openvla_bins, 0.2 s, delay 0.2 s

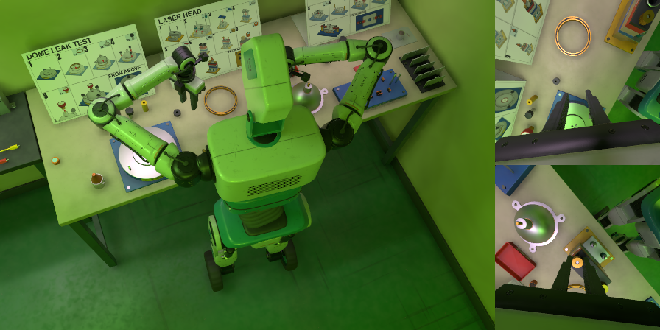R 112 -245 1779, -5 42 90, -48 78 -39, 25. L -214 -227 1709, -5 42 90, 80 56 -22, 40. Base. Camera 2506, 5 -42 -91

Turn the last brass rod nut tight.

128 128 128 126 146 167 26 128 128 128 128 128 128 79 128 128 128
